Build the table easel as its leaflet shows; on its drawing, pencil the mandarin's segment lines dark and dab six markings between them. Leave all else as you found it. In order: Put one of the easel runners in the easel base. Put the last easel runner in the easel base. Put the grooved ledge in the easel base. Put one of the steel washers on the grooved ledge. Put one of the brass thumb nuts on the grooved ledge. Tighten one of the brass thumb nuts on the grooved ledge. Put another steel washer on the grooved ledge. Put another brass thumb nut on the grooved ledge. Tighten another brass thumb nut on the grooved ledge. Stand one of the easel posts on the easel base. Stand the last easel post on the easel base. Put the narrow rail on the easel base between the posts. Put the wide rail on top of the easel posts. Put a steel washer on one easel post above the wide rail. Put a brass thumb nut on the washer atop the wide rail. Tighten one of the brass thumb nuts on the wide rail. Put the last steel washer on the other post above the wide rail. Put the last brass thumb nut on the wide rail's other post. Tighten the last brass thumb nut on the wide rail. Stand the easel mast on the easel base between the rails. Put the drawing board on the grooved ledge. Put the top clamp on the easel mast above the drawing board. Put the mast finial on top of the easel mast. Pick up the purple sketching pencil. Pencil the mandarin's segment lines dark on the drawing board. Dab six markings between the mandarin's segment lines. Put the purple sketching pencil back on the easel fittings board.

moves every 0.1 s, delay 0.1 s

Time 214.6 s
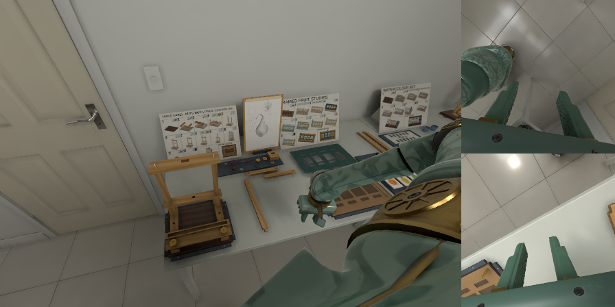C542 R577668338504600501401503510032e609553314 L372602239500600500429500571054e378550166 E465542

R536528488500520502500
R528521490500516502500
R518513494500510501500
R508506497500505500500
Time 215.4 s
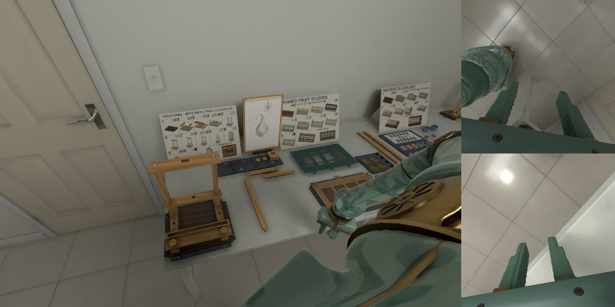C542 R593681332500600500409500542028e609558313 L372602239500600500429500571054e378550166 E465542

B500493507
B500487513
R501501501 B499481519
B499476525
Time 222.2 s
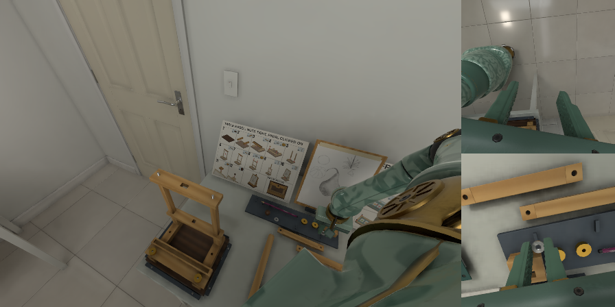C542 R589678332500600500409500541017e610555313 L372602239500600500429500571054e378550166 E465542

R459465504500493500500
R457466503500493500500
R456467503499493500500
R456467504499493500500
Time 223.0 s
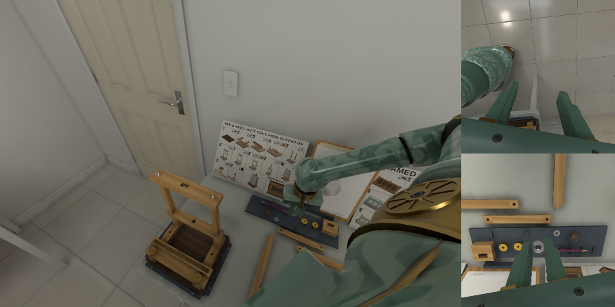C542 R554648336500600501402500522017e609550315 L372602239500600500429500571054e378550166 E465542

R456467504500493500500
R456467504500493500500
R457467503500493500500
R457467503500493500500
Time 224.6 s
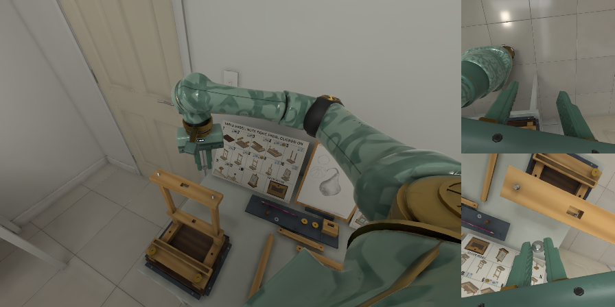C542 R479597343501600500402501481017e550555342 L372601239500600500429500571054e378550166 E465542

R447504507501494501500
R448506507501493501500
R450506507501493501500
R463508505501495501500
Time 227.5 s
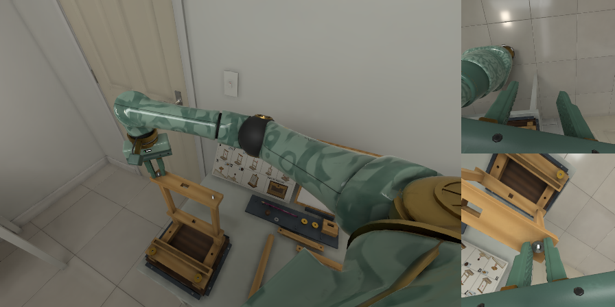C542 R445607344500600500406500466017e517562333 L372602239500600500429500571054e379550166 E465542

R500500500
hold
hold
hold
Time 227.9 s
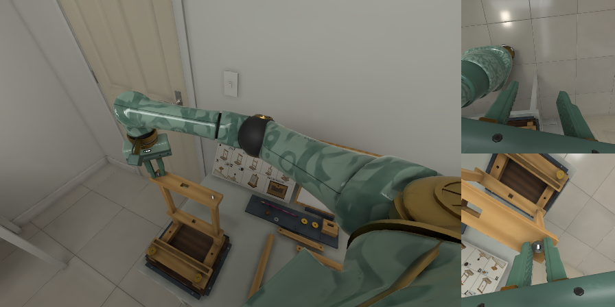C542 R445607344500600500406500466017e517562333 L372602239500600500429500571054e379550166 E465542

hold
hold
R500500500500500500509
hold
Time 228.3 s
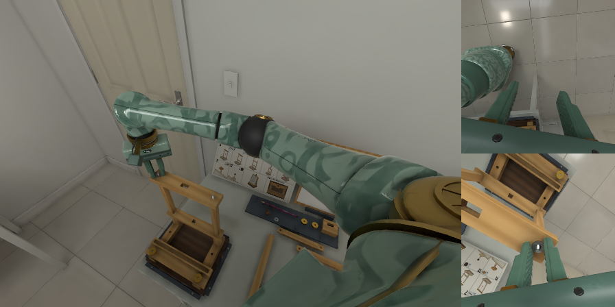C542 R445607344500600500406500466017e517562333 L372602239500600500429500571054e378550166 E465542

R501500500
hold
R501497500
R502484500
R509473500500499500500
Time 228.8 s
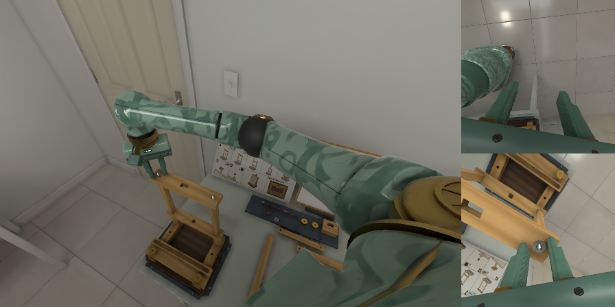C542 R446607344500600500406500466026e517562333 L372602239500600500429500571054e379550166 E465542

R527479500500496500500
R545493501500494500500
R554504502500493500500
R555509502499492500500e553512508
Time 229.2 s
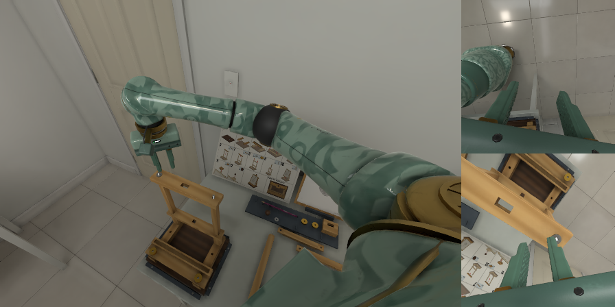C542 R456599344500600501408500462026e528558338 L372602239500600500429500571054e379550167 E465542

R553510501499492499500e552512504
R553511501500493499503e551508501
R554511501500493499500e552507497
R554511501499492499500e552507493
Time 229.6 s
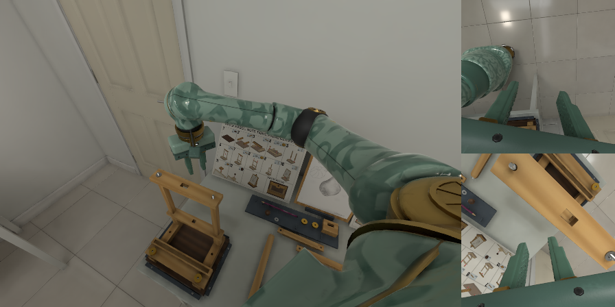C542 R478603345499600501412500452029e550562340 L372602239500600500429500571054e379550166 E465542

R554512501499492499500
R553514502500493499500
R552516501500493499500
R551520501500492499500
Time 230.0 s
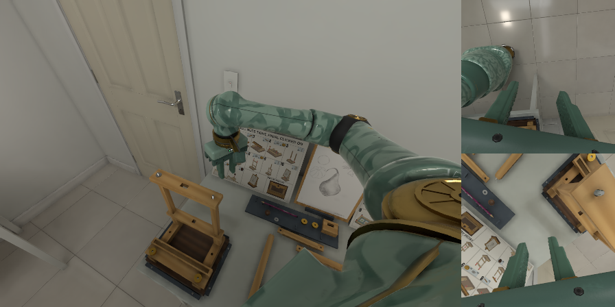C542 R500609346499600501418500442029e572564336 L372602239500600500429500571054e378550166 E465542

R548525501500492499500
R545530501499492499500
R541534501499493500500
R539535501500493500500
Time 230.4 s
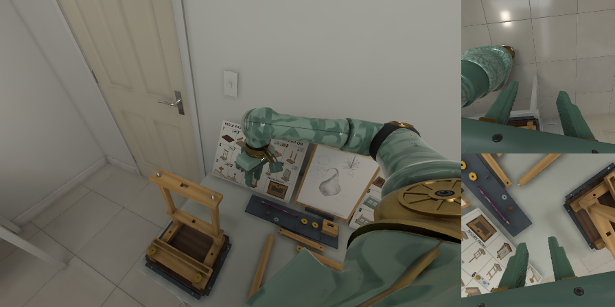C542 R520619346500600500426500433029e591563327 L372602239500600500429500571054e378550166 E465542

R539536501500492500500
R539536501500492500503
R539536501500493500500
R539536501500493500500
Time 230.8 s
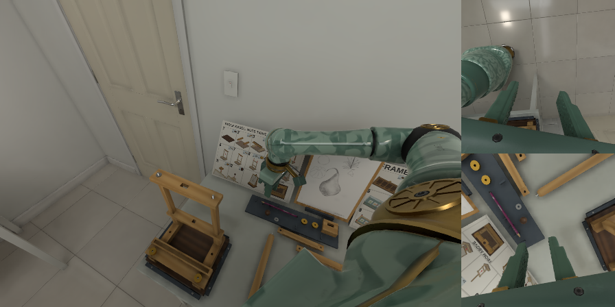C542 R537635347500600500433499425032e602560320 L372602239500600500429500571054e378550166 E465542

R539536500500492500500
R538536501501492500500
R538536501501493500500
R538536501500493500500
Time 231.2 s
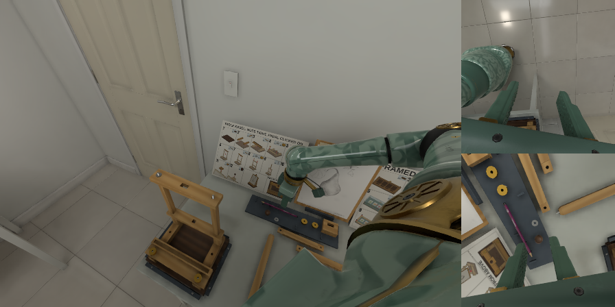C542 R553651347500600500442500419032e606557316 L372602239500600500429500571054e378550166 E465542

R539536501500493500500
R538536501500492500503
R537538500500492500500
R532538500500493500500
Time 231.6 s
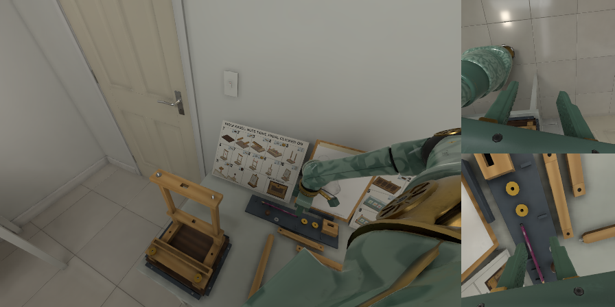C542 R570667348500600500451499413035e607559314 L372602239500600500429500571054e378550166 E465542

R520531500501496500500
R508522500
R502512500
R500505500
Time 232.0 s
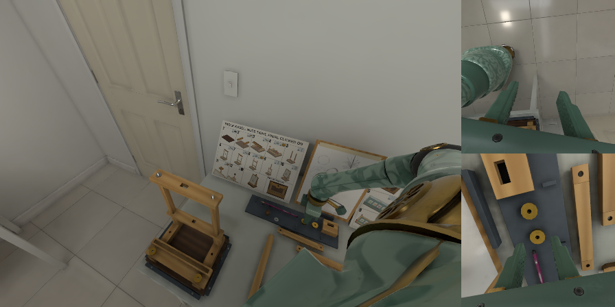C542 R579680348499600500457500410035e606567313 L372602239500600500429500571054e378550166 E465542

hold
hold
R500500500
R500505500
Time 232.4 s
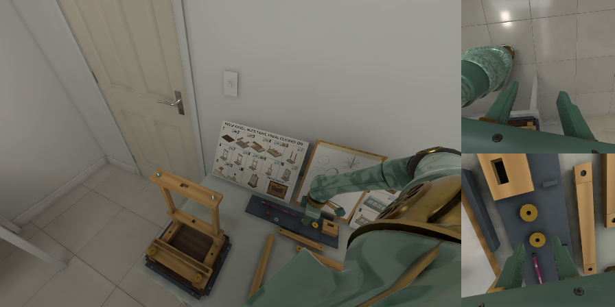C542 R579682348500600500457500410035e605568313 L372602239500600500429500571054e378550166 E465542

R500511501
R500514501
R500513500
R500508499
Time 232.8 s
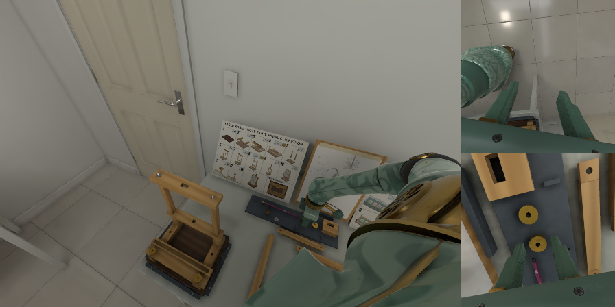C542 R579686348500600500457500410035e604572312 L372602239500600500429500571054e378550166 E465542

hold
hold
hold
hold
R500500500500500500465
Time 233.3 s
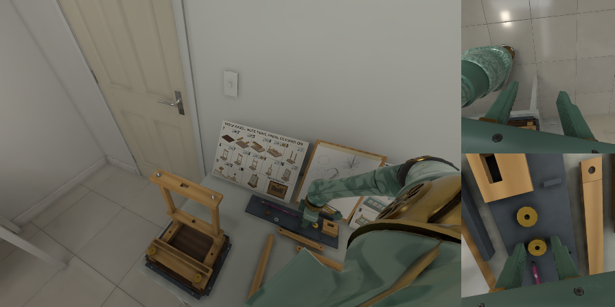C542 R579688348500600500457500410035e603574312 L372602239500600500429500571054e378550166 E465542

hold
R500500500
hold
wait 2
R498484501500498500500
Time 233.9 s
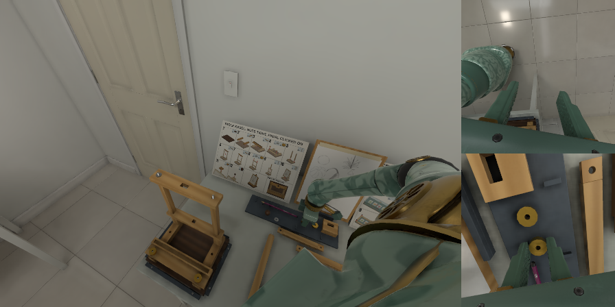C542 R579688348500600500457500410024e603574312 L372602239500600500429500571054e378550166 E465542

R494468502500494500500
R483459503500483500500
R471458504499473500500
R463459507499467500500
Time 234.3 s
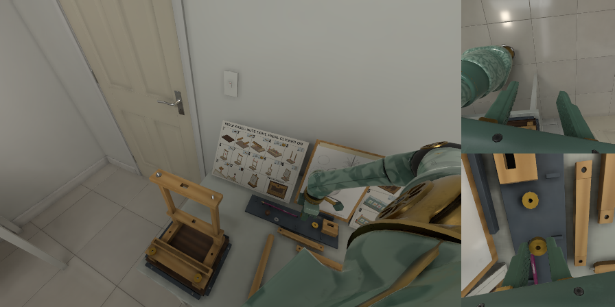C542 R574675349500600501473501404024e606566313 L372602239500600500429500571054e378550166 E465542

R459462508499465500500
R458464508500465500500
R458464508500465500500
R458463508500466500500
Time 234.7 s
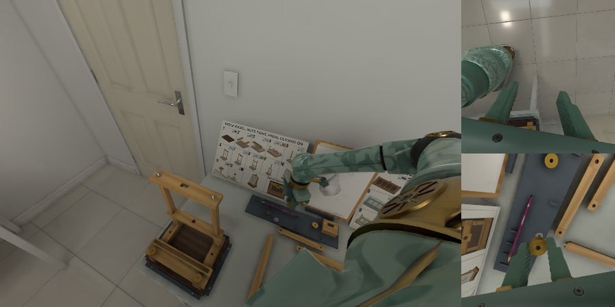C542 R557659353500600500523500403024e605561316 L372602239500600500429500571054e378550166 E465542

R458464507499466500500
R458464508500466500500
R458464508500466500500
R458464508500466500500
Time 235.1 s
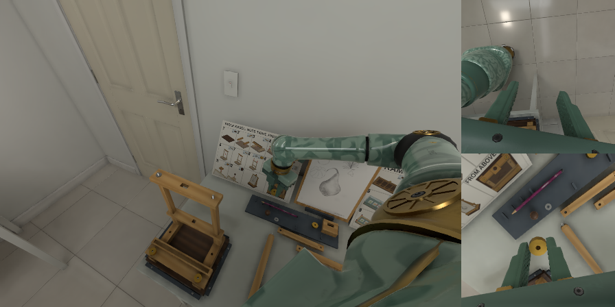C542 R539643356500600500567500426024e600564320 L372602239500600500429500571054e378550166 E465542

R458465508499466500500
R458465508500466500500
R458464508500466500500
R458465507500466500500
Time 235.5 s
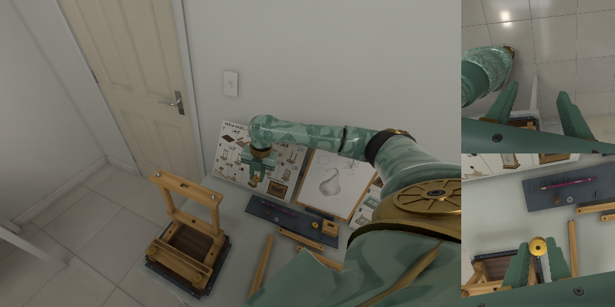C542 R521628359500600500595500468024e589567327 L372602239500600500429500571054e378550166 E465542

R457466505500466500500
R455469501500467500500
R453472496500467500500
R450477491500466501500
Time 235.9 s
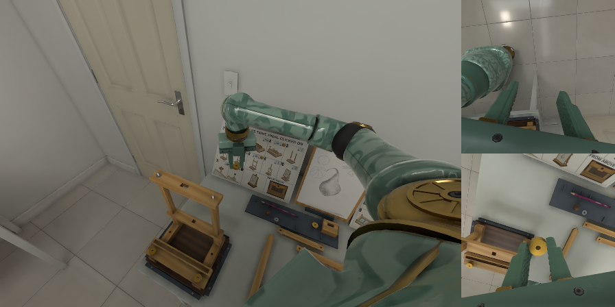C542 R502614361500600500598500518024e573568335 L372602239500600500429500571054e378550166 E465542

R449481487500466501500
R450484484500466500500
R450485483500466500500
R449485482500466501500
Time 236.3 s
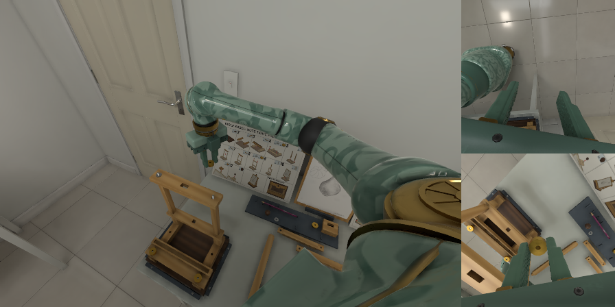C542 R481606355501600500577499564024e553567338 L372602239500600500429500571054e378550166 E465542

R449485482500466501500
R449485482500466501500e448499490
R452487483500468501500
R464494486500477501500
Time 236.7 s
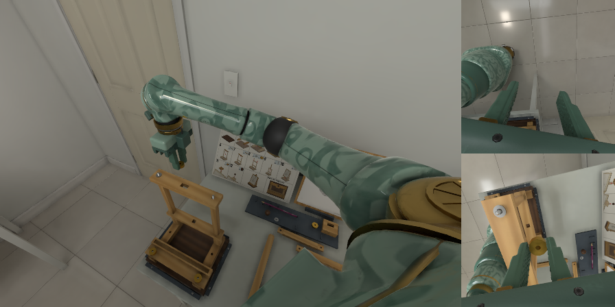C542 R459600347500600499536500593024e531566337 L372602239500600500429500571054e378550166 E465542

R479501492501486500500
R491503497500493501500
R497501499
R499500499500500500500
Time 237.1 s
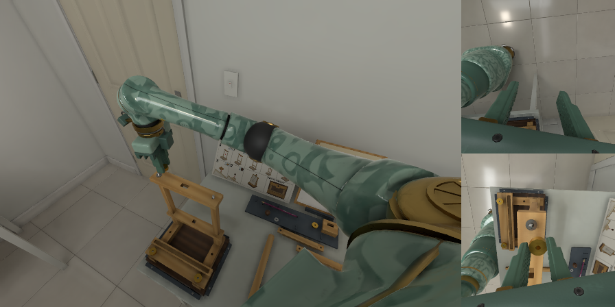C542 R451600344500600500517500598024e520566333 L372602239500600500429500571054e379550166 E465542

R500500499
hold
hold
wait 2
R491503499
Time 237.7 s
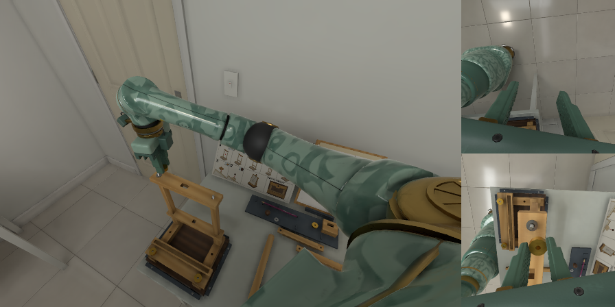C542 R451600344500600500518500598024e520566332 L372602239500600500429500571054e378550166 E465542

R483507499
R485506498
R493502499
hold
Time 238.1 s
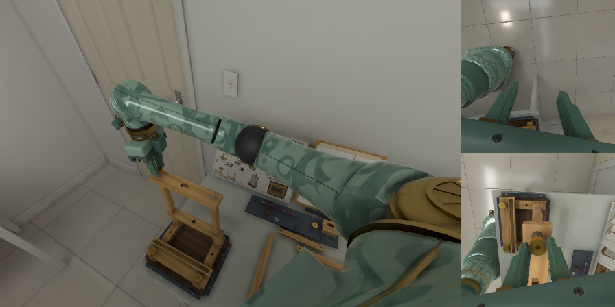C542 R446602344501600500518500598024e515567330 L372602239500600500429500571054e379550166 E465542

hold
hold
hold
hold
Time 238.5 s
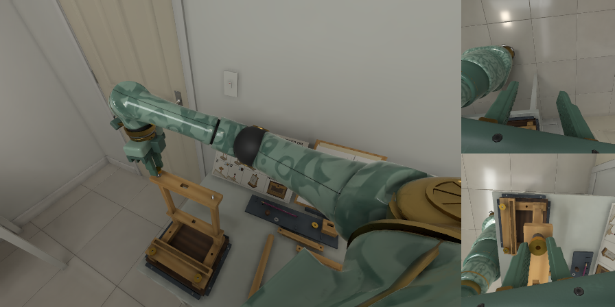C542 R445602344500600500518500598024e514567330 L372602239500600500429500571054e378550166 E465542

R500500500
hold
R500502499
R500503499
R500504500
